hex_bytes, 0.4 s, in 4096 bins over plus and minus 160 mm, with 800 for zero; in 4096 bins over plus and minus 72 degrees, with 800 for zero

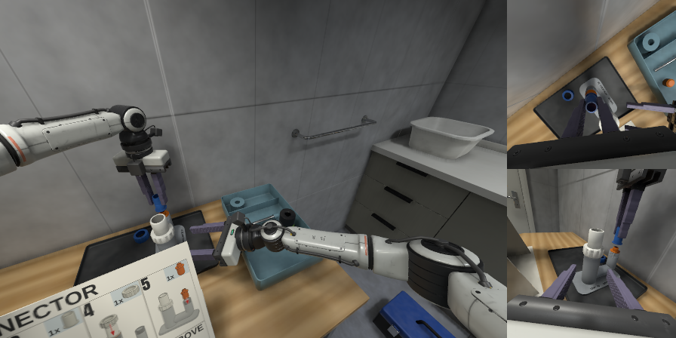R -190 465 341, -94 31 16, 17 0 99, 74. L -302 390 438, 1 100 0, 100 -1 -2, 27. Base. Camera 567, 0 53 85, 100 0 0

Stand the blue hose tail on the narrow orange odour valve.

8057F280D8008008006C580E7EB8207FB7F67E9D21800800800
